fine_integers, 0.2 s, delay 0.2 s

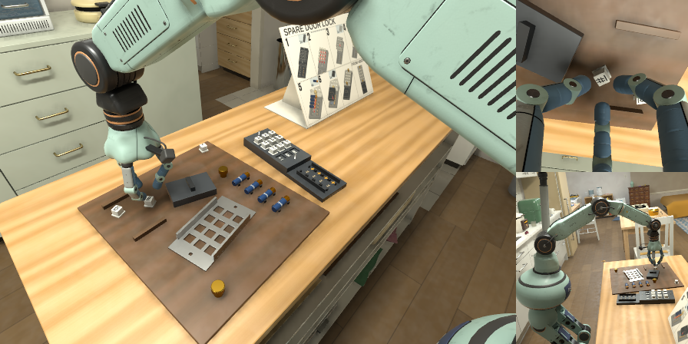R 611 131 60, 0 -1 -100, 31 95 -1, 27, tips 0 -22 147, 19 11 147, -18 11 147. Base. Camera 148 299 467, 52 -57 -63, -72 -70 4
61066,13113,5966,4850,30994,-141,2727,0,-2162,14665,1866,1114,14661,-1847,1110,14704,0,0,0

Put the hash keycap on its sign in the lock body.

61064,13041,5625,4855,31008,-19,2674,0,-2106,14664,1872,1126,14656,-1883,1087,14674,-1,-3,0
